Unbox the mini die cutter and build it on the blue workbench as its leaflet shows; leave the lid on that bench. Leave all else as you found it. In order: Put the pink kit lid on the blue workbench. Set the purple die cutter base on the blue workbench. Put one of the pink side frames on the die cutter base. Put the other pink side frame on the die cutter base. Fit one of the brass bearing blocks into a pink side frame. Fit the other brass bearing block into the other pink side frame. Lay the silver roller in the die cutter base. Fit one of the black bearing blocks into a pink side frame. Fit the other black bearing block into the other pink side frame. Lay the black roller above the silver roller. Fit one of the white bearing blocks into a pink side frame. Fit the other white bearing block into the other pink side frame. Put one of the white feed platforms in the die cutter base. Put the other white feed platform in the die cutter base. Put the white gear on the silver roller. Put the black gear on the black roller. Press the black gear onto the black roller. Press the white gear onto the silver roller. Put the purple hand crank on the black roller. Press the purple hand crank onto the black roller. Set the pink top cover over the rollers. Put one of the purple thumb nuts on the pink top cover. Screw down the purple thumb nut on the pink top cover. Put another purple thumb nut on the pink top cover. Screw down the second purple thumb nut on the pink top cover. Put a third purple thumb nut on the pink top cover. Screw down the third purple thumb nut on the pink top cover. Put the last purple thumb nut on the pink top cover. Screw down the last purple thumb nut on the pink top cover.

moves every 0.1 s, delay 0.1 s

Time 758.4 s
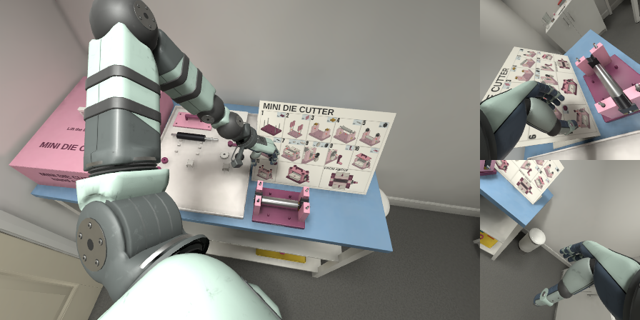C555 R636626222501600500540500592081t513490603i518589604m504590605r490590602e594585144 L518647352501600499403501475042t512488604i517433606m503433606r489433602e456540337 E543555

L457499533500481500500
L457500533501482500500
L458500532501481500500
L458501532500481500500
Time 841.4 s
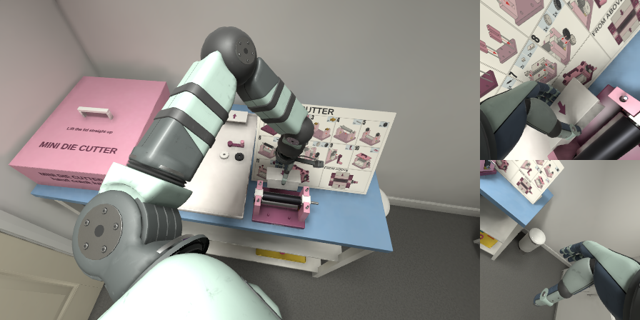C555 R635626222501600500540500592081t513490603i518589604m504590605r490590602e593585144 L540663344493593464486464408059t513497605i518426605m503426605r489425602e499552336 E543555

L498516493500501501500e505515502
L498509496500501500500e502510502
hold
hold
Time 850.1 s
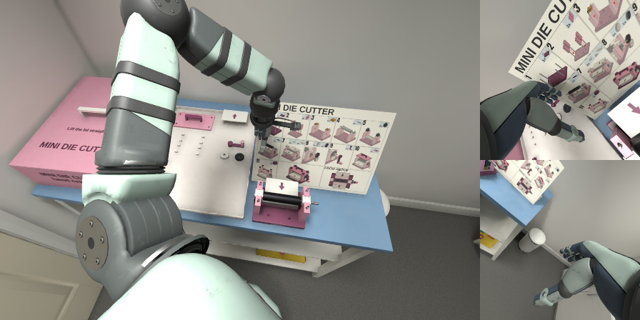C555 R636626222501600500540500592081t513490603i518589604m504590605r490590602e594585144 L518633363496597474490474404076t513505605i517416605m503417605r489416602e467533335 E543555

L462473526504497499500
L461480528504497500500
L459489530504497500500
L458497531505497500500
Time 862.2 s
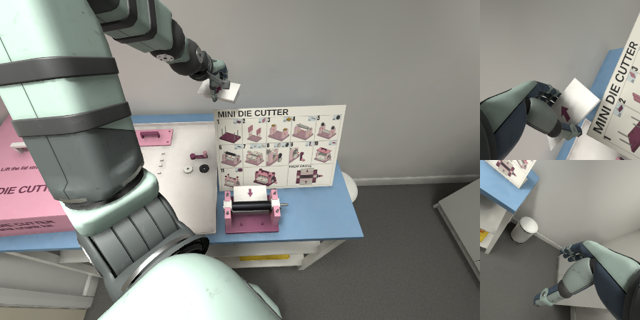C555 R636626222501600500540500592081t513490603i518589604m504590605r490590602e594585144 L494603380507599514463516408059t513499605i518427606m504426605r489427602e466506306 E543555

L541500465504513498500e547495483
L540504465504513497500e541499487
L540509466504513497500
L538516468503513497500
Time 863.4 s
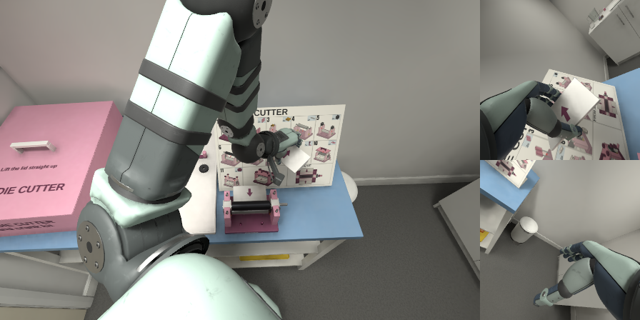C555 R635626222501600500540500592081t513490603i518589604m504590605r490590602e594585144 L541631340525595520426532441059t513499605i518427606m504426605r489427602e504526318 E543555

L514519487502505498500
L507509493501503499500
hold
hold
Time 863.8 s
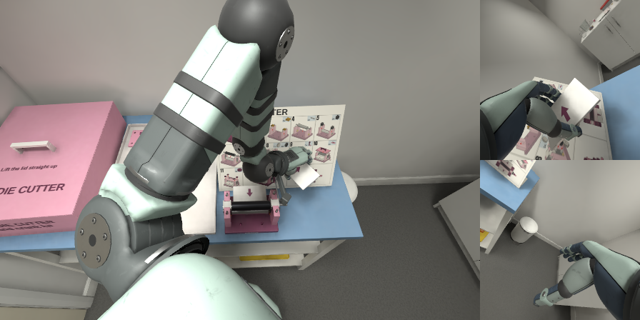C555 R635626222501600500540500592081t513490603i518589604m504590605r490590602e593585144 L547638336528594520423534446059t513499605i518427606m504426605r489427602e508533320 E543555

L497499500
hold
B500498503
B499493510
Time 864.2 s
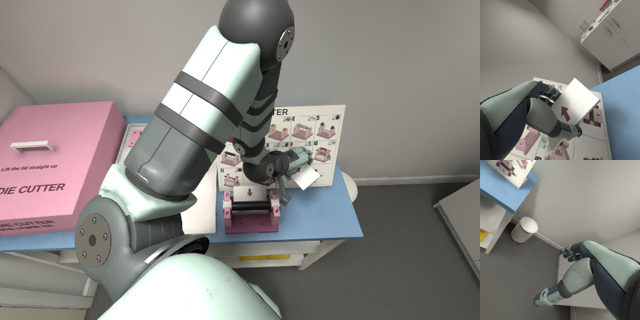C555 R635626222501600500540500592081t513490603i518589604m504590605r490590602e594585144 L547638336528594520423534446059t513499605i518427606m504426605r489427602e508533320 E543555

B498486521
B497479531
B496472540
B496467547
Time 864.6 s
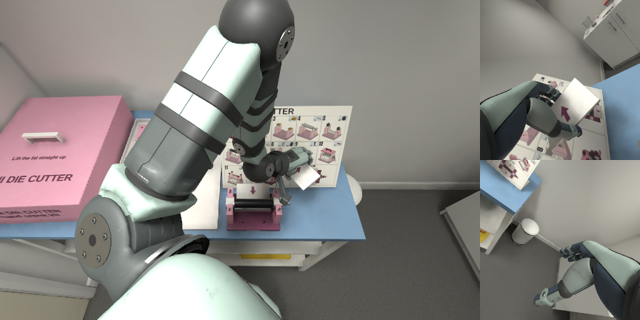C556 R636626222501600500540500592081t513490603i518589604m504590605r490590602e596585144 L547638335528594519423534446059t513499605i518427606m504426605r489427602e508532318 E544555

B496462555
B495457562
B495452569
Lt501487500i499507499r501503500 B495450574
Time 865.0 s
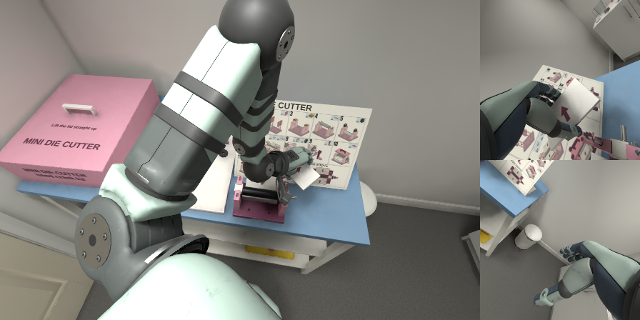C556 R636626222501600500540500592081t513490603i518589604m504590605r490590602e598585144 L547638336528594519423534446059t513499605i518427606m504426605r489427602e507533318 E544555

B495447577
B495445579
L499500500 B495444581
B495445581
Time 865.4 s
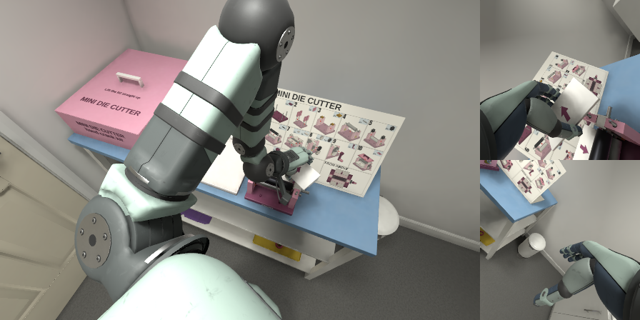C555 R636626222501600500540500592081t513490603i518589604m504590605r490590602e598585145 L547638336528594520423534446059t514499605i517427605m504427605r489427602e507533318 E544555

B495445580
B496446578
Lt499487500m499502500 B496449575
B495452570
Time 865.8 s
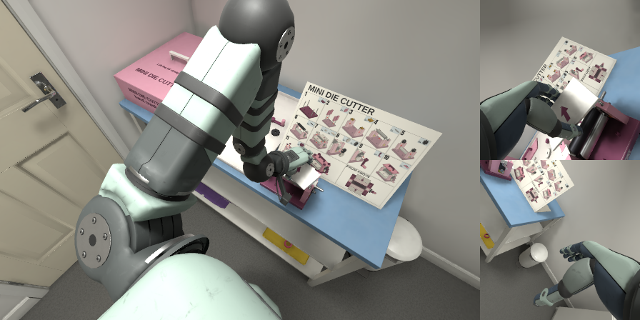C555 R636626222501600500540500592081t513490603i518589604m504590605r490590602e598585145 L547638336528594520423534446059t514499605i517427605m504427605r489427602e507533319 E544555

B495456564
B496460558
B496466550
B496472542
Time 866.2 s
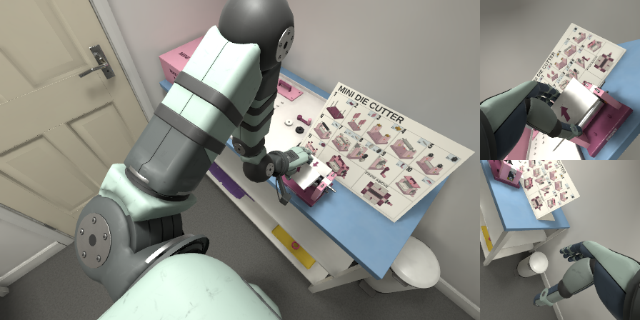C555 R635626223501600500540500592081t513490603i518589604m504590605r490590602e596585145 L547638336528594520423534446059t514498605i517427605m503426605r489427602e507533320 E544555

B497477533
Lt498487500m501503500 B498484524
B498491514
hold
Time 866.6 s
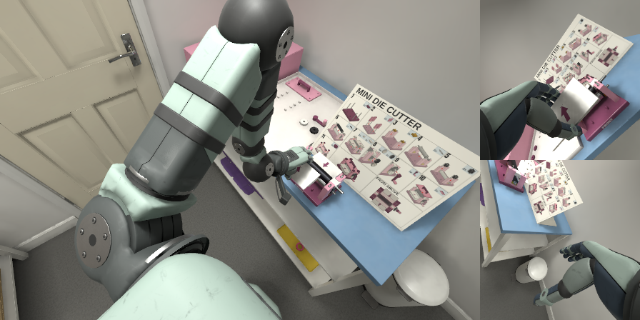C555 R635626223501600500540500592081t513490603i518589604m504590605r490590602e593585145 L546638336528594520423534446059t513499604i517427605m504426605r489427602e507533321 E543555

hold
hold
hold
hold
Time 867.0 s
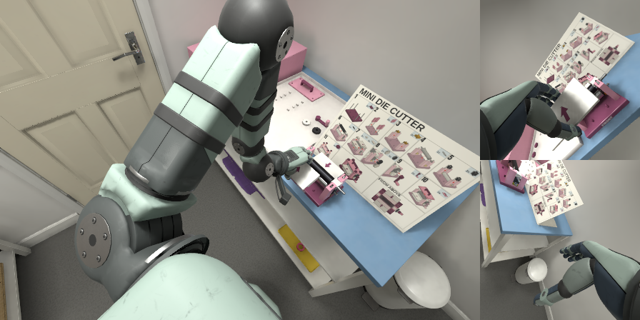C556 R635626222501600500540500592081t513490603i518589604m504590605r490590602e594585144 L547638336528594519423534446059t513499604i517427605m504427605r489427602e508533320 E544555

hold
hold
hold
hold
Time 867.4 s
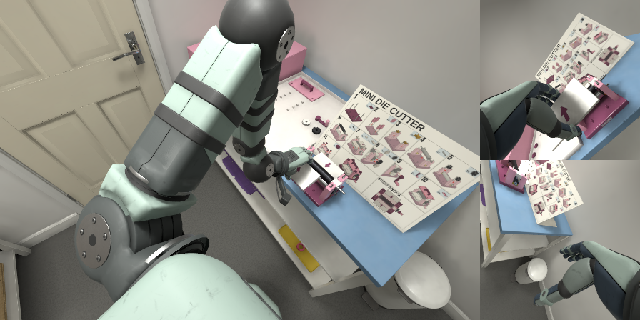C555 R635626222501600500540500592081t513490603i518589604m504590605r490590602e593585144 L547638336528594520423534446059t513499604i517427605m504427605r489427602e508533320 E543555

hold
L500512501
L503525503
L505538505
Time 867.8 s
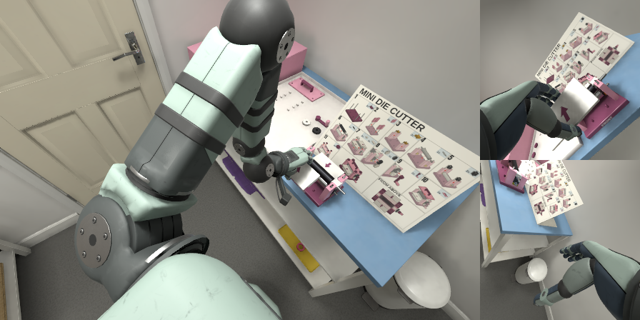C555 R636626222501600500540500592081t513490603i518589604m504590605r490590602e594585144 L547642336528594520423534446059t513499604i517427605m504427605r489427602e510538323 E543555

L506544506
L505539505
L503527503
L500514500
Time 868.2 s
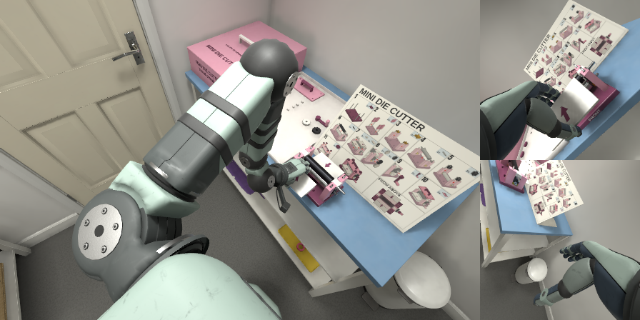C556 R635626222501600500540500592081t513490603i518589604m504590605r490590602e593585144 L550659338528594519423534446059t513499604i517427605m504427605r489427602e514554326 E543555

hold
L498499500
hold
hold
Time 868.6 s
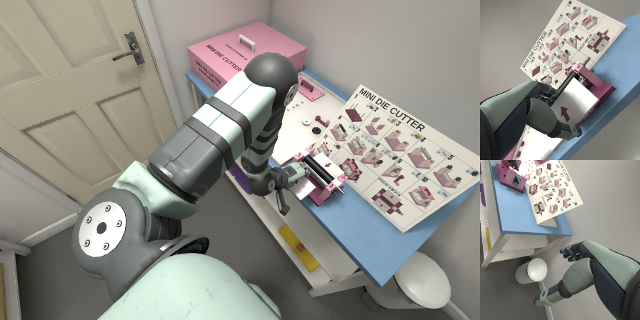C555 R635626222501600500540500592081t513490603i518589604m504590605r490590602e593585144 L550661338528594520423534446059t513499604i517427605m504427605r489427602e515556327 E543555

Lt500487501i501507501m499502500
hold
L497500501
hold
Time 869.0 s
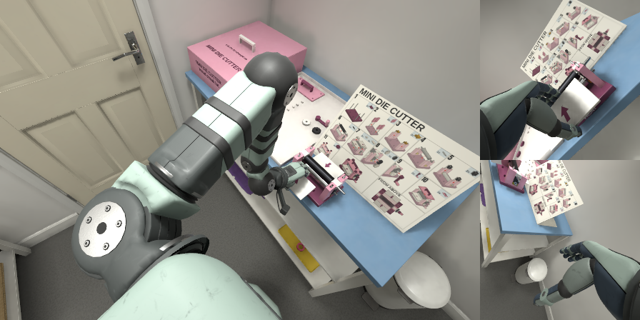C555 R635626222501600500540500592081t513490603i518589604m504590605r490590602e593585144 L550661339528594520423534446060t513499605i518427606m503426605r489427602e515556327 E543555

hold
hold
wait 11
L505503503
L511506506500501500500
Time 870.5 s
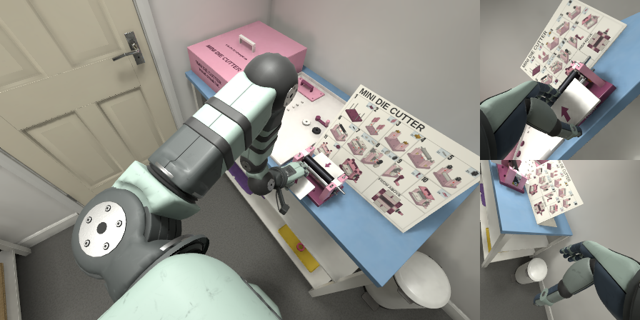C555 R635626222501600500540500592081t513490603i518589604m504590605r490590602e594585144 L551662339528594520423534446060t513499605i518427606m503426605r489427602e515556327 E543555

L514508508
L515508508
L514508507
L511507506
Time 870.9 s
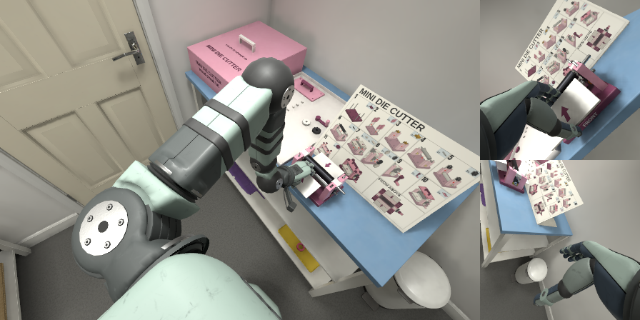C555 R635626222501600500540500592081t513490603i518589604m504590605r490590602e593585144 L558666342528594519423534447060t513499605i518427606m503426605r489427602e514559328 E543555

L506503504
hold
L499499500
hold
Lt501487500i499507500m501503500
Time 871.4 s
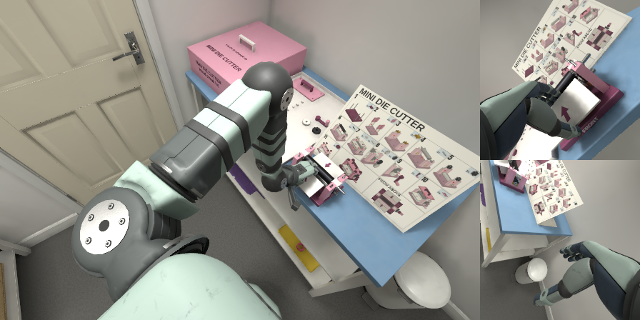C555 R635626222501600500540500592081t513490603i518589604m504590605r490590602e593585144 L560667343528594519423534447060t513499605i518427606m503426605r489427602e514561329 E543555

L499501501
L499503501499500500500
L499504501
L500504501
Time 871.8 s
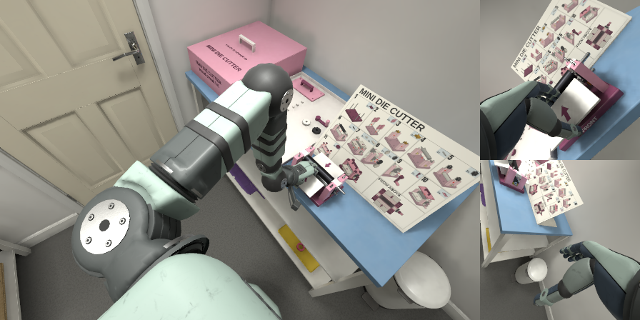C555 R635626222501600500540500592081t513490603i518589604m504590605r490590602e593585144 L560668344528594518423534446059t514499605i517427606m504426606r489427602e514562329 E543555

L500504501
L499504500
L499504500
L499503501499500501500
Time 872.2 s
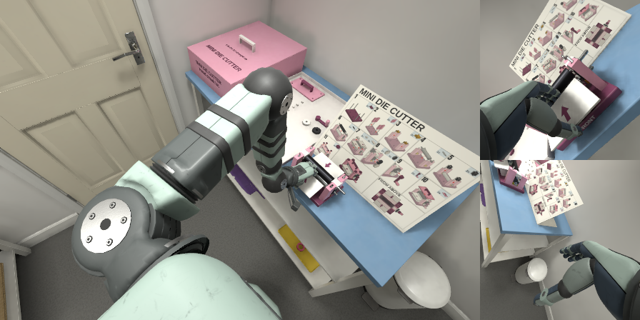C555 R635626222501600500540500592081t513490603i518589604m504590605r490590602e594585144 L560670344528594519423534446059t514499605i517427606m504427606r489427602e514564329 E543555

L500502501498500503500
L501500502497500505500
L500500501497500504500
L500500501t499487500m500501499
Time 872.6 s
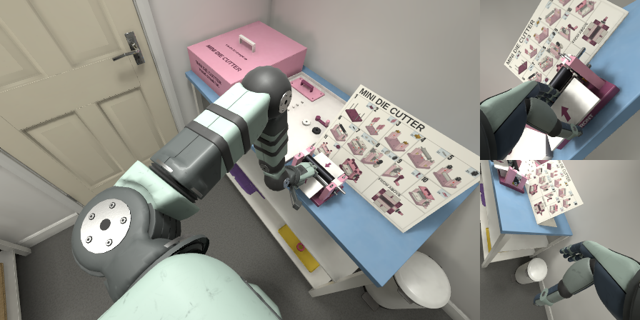C555 R635626222501600500540500592081t513490603i518589604m504590605r490590602e594585144 L561671344523596515421528445059t514499605i517427606m504427606r489427602e514562329 E543555

hold
L499500500500500500500
L499500500500500499500
hold
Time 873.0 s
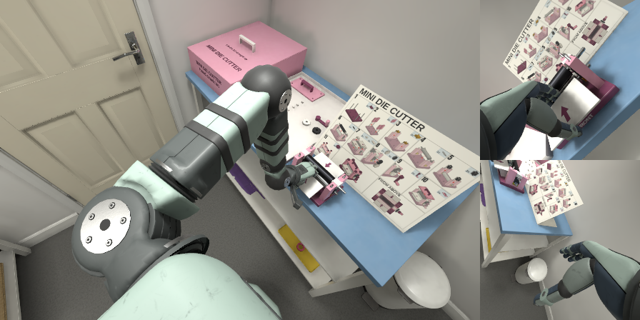C555 R636626222501600500540500592081t513490603i518589604m504590605r490590602e594585144 L561671344524596515421528446059t513499605i517427606m504427605r489427602e514563329 E543555

L499499501500500500500
hold
hold
hold
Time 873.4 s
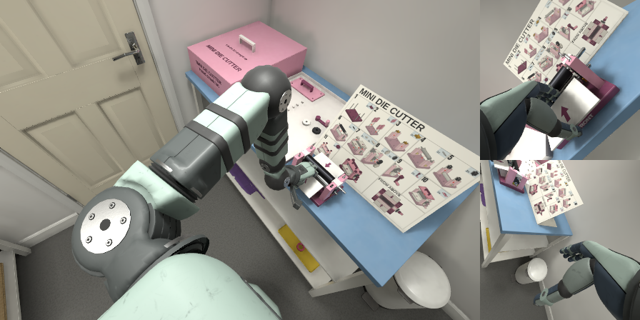C555 R635626222501600500540500592081t513490603i518589604m504590605r490590602e594585144 L561671344524596515421528446059t513499605i517427606m504427605r489427602e514562329 E543555

L499500500t499491500i500505500m500501500r500502500
Lt500498500i500501500m500501500r500501500
Lt500501500i500499500m500499500r500499500
L499500500500500500500
Li500499500m500498500r500498500
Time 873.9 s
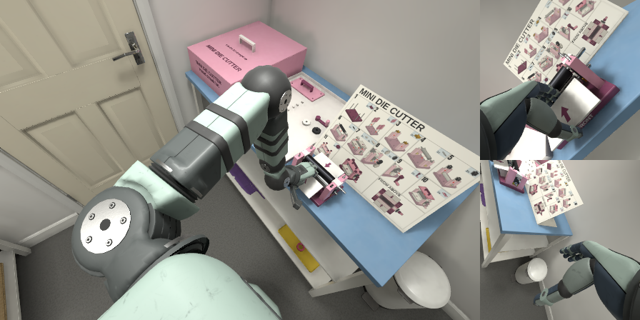C555 R635626222501600500540500592081t513490603i518589604m504590605r490590602e594585144 L561671344524596516421529446062t513501604i517426606m504427605r489426602e514563329 E543555

Lt500500501i500498500m500497500r500498500
Lt500503500i500496500m500494500r500496500
Lt500505500i500493500m500489500r500493500
Lm500488500r500493500
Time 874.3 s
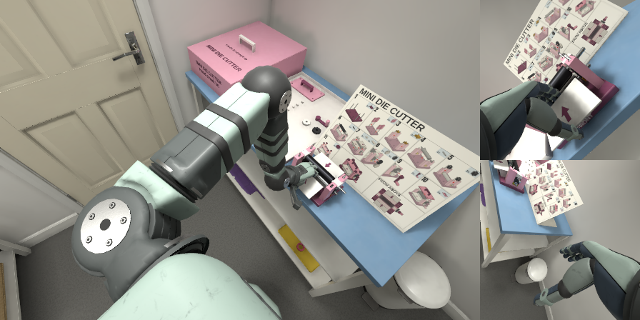C555 R635626222501600500540500592081t513490603i518589604m504590605r490590602e594585144 L561671344524596516421528446068t513504605i517422606m504425605r489422602e514563329 E543555

L500499501t499501500m499487499
L500497501t499498500m499488499
L499493501t500497500i500499500m499488498
L499489501t500498500m499488498
